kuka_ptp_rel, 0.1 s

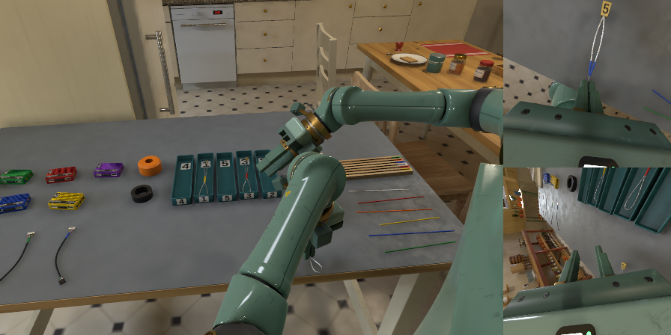R joints 26 71 -26 119 97 -50 64, 493 -271 139, 53 56 -63, -11 -69 -71, 30. L joints 58 -19 -75 78 85 -121 94, 346 -192 37, 3 -12 -99, -54 -84 9, 2. Torso joints 309. Camera 191 228 556, 46 -67 -58, -83 -56 -2

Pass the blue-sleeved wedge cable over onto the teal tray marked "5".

R: PTP_REL {A1 0.54, A2 -0.66, A3 -0.45, A4 0.44, A5 -1.17, A6 -0.49, A7 1.36}
L: PTP_REL {A1 0.16, A2 1.71, A3 2.54, A4 2.01, A5 0.62, A6 1.26, A7 0.15}
L: GRIP(2.8)
